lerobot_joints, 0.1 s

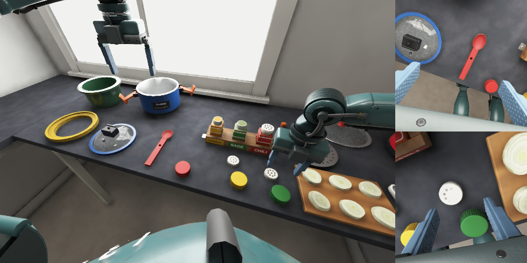R joints 113 52 -118 119 -82 75 -100, 394 -213 68, -1 0 -100, -31 -95 0, 63. L joints 125 35 -111 68 -64 100 -149, 535 256 280, 0 0 -100, 0 -100 0, 110. Torso joints 306. Base. Camera 112 10 440, 73 9 -67, 12 -99 0
{"right_j1.pos": 112.7, "right_j2.pos": 51.7, "right_j3.pos": -118.0, "right_j4.pos": 118.8, "right_j5.pos": -82.0, "right_j6.pos": 75.1, "right_j7.pos": -99.5, "right_grip.pos": 57, "left_j1.pos": 124.5, "left_j2.pos": 34.7, "left_j3.pos": -111.1, "left_j4.pos": 68.0, "left_j5.pos": -63.7, "left_j6.pos": 100.3, "left_j7.pos": -149.4, "left_grip.pos": 100, "t1.pos": 305.9, "forward.pos": 0.0, "left.pos": 0.0, "turn_left.pos": 0.0}

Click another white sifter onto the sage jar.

{"right_j1.pos": 110.2, "right_j2.pos": 48.7, "right_j3.pos": -120.1, "right_j4.pos": 117.5, "right_j5.pos": -84.5, "right_j6.pos": 70.7, "right_j7.pos": -98.8, "right_grip.pos": 57, "left_j1.pos": 124.4, "left_j2.pos": 34.4, "left_j3.pos": -111.4, "left_j4.pos": 66.5, "left_j5.pos": -64.5, "left_j6.pos": 100.4, "left_j7.pos": -150.8, "left_grip.pos": 100, "t1.pos": 304.8, "forward.pos": 0.3, "left.pos": 0.0, "turn_left.pos": 0.0}
